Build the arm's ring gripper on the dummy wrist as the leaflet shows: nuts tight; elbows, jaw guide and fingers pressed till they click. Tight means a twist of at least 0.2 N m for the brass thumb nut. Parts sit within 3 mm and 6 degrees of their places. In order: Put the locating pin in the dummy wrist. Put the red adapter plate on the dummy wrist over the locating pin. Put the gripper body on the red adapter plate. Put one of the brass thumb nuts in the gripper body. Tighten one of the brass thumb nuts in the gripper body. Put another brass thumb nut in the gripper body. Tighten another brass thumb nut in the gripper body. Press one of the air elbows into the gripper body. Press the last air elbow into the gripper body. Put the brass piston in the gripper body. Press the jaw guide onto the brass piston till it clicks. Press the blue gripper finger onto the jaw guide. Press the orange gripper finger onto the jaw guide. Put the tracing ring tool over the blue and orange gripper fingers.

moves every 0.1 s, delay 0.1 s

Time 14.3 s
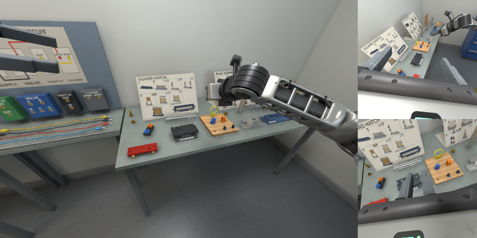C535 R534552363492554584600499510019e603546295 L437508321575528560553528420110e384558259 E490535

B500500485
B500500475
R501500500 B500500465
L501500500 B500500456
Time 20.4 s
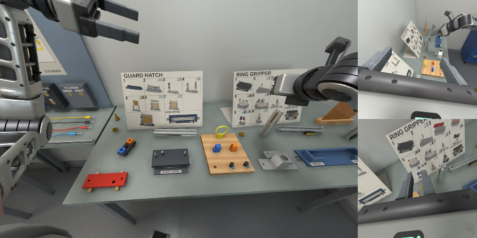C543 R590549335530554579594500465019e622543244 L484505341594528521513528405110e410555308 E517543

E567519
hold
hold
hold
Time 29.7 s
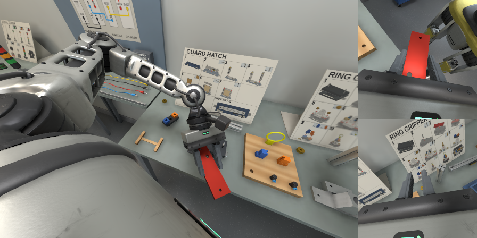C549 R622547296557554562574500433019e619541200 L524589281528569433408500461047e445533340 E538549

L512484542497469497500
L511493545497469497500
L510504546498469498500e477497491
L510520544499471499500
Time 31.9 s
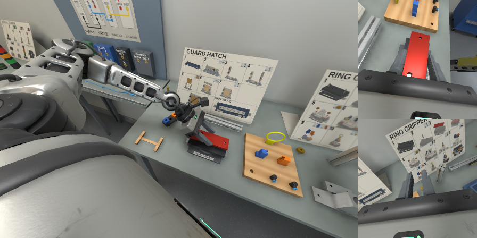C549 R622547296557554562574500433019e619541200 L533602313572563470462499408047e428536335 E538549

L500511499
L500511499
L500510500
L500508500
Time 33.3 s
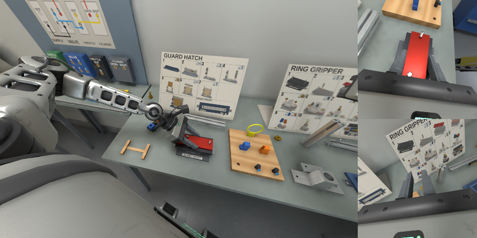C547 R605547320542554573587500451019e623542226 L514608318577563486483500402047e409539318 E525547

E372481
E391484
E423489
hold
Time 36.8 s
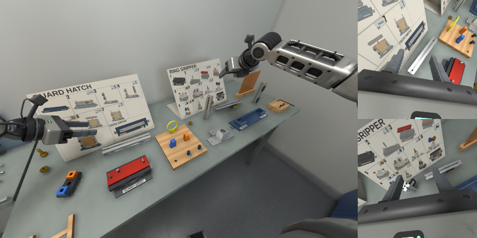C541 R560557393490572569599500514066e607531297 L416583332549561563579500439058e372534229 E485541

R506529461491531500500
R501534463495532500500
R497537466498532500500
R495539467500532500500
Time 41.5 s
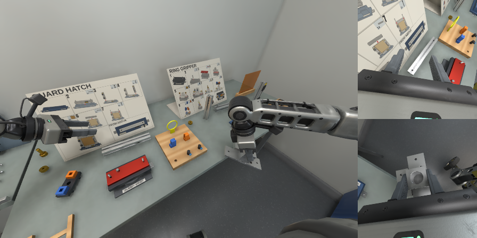C541 R568602313541590485464500407040e610545292 L416582332549561563579500439058e372532229 E485541

R475487472500532501500
R468486477499532500500e490499512
R462485481498531499500e485497518
R455483485497531498500e479492524
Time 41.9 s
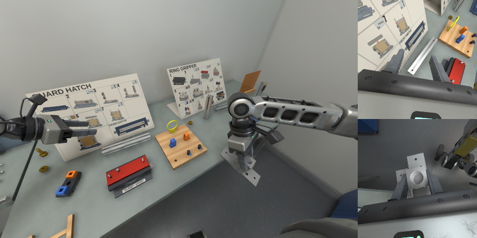C541 R555596300527590466422500437040e608544295 L416582332549561563579500439058e372532229 E485541

R449482489496531498500e474494526
R444482492496531498500e471501525
R440482494495531498500e469502524
R438482496494530499500e468502522
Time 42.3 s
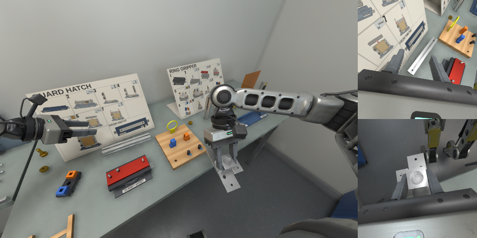C541 R535589297513587452404500473040e599543303 L416582332549561563579500439058e372532229 E485541

R437483499493529500500e466501520
R436484501493529500500
R435485503494528501500
R435486504494527502500
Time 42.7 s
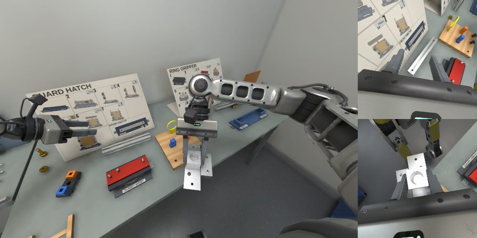C541 R507583296491582443401500517040e585544312 L416583332549561563579500439058e372532229 E485541

R435487505494527503500
R434490507495527503500
R434494508496527503500
R435500508497528502500
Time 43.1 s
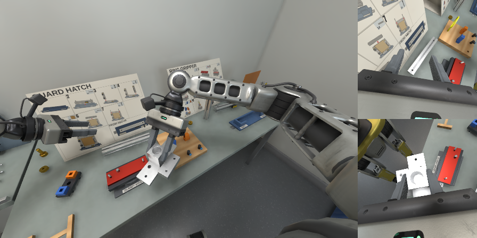C541 R476578299462576447418500558040e567546318 L416583332549561563579500439058e372532229 E485541

R437508509498528502500
R445522508500526500500
R457532507502522498500
R475528504502513499500
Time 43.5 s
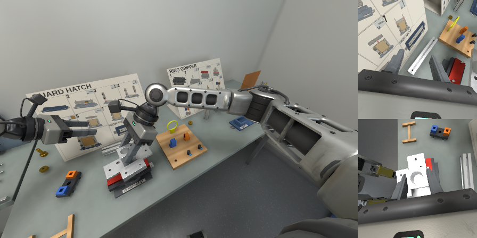C541 R455586302447576462443501582040e557548319 L416583332549561563579500439058e372532229 E485541

R491517502501505500500
R499509501
R500504500
R500501500
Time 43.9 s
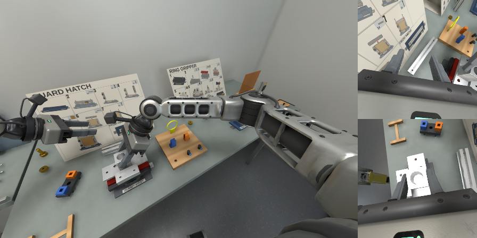C541 R450593303445577467449500586040e553551318 L416582332549561563579500439058e372532229 E485541

hold
hold
R500501499
R500504499499500501500
R501506499
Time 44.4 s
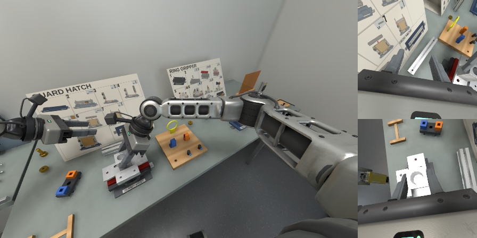C541 R450594303445577468449500586040e553551318 L416582332549561563579500439058e372532229 E485541

R501505500
R500503500
hold
hold
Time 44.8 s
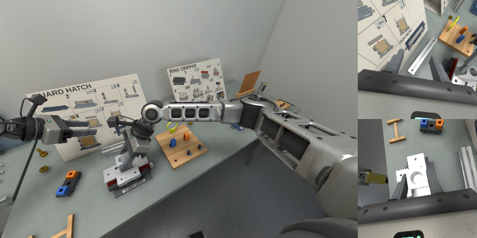C541 R450596303444576467449500586040e553553317 L416583332549561563579500439058e372532229 E485541

hold
R500503500
R500508500
R501509500
R501507500
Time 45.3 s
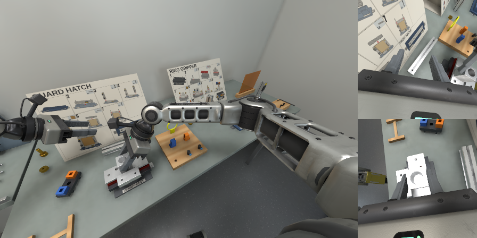C541 R450598303444576467449500586040e553554317 L416583332549561563579500439058e372532229 E485541

R500504500
hold
hold
E502499
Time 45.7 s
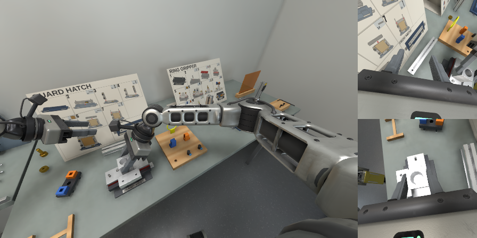C541 R450600303444576467449500586040e553555317 L416582332549561563579500439058e372532229 E485541

E519498
E548495
E581493
E605491
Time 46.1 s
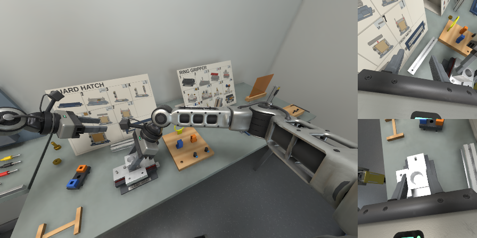C541 R459600308441576474459500591040e563556310 L429583340556561557571500430058e373533244 E492540

E611490
E598491
E567494
hold
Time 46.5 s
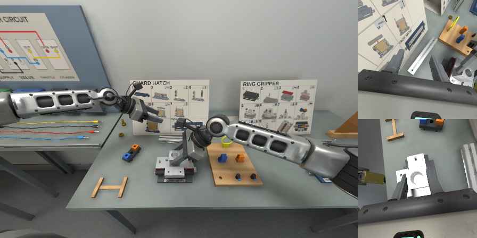C538 R498601318435576502503500600040e592556274 L484584360575561527534500406058e392534297 E518538

hold
hold
hold
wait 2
R500501500500500500510 L500500500500500500494
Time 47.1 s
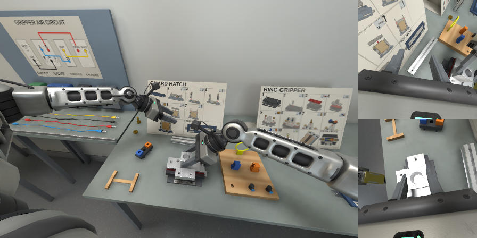C538 R505601317435576507511500599040e595557266 L495584361577561520526500403058e398534306 E522538

hold
hold
hold
L499500500
R505493499 L483505504499503507500
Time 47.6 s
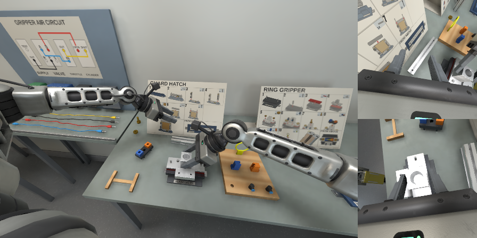C538 R505602317435576507511500599050e595557266 L495584361577561520526500403052e398534306 E522538

R512484498 L459513509497508516500
R521477498500501500500 L444515512496511522500
R528473499500501501500 L441514512496511524500
R538476499500503503500 L441514513497510525500
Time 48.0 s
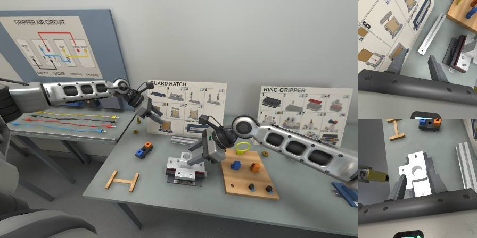C538 R511594317435576508512500599050e599554264 L477589365561578509514501401052e397533305 E522538

R547483500501506505500e530494470 L440515514497510526500
R552493501501508506500 L442519515498510527500
R554500502501510507500 L445524516500510528500e515494512
R554507502501511507500 L452532516501510526500
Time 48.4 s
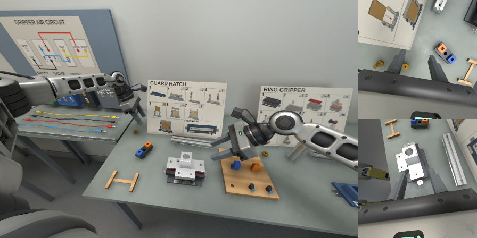C538 R535588317430569518524500597050e614552247 L448598372523597499497500400052e402530310 E522538

R554509503502511506500 L462540515502509523500
R555509502502511505500 L477536509502506516500
R556508501502511504500 L491523504
R556506501502512504500 L498511501
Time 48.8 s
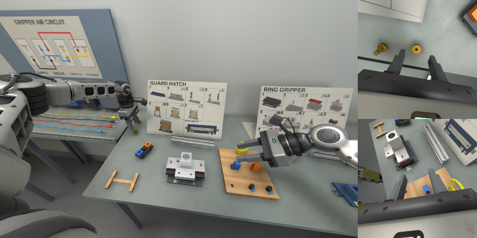C538 R559592318429563532540500591050e620555231 L437611376500600500488500401052e408533314 E522538

R555506502502512504500
R555506502502512505500e505500477
R555506502503512506500e504499480
R539504502503509504500
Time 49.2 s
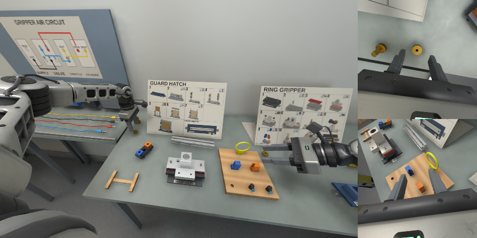C538 R581594318431557545555500584050e622555223 L437612376500600500488500401052e408534314 E522538

R516502501
R502501501500501500500
hold
R499500500
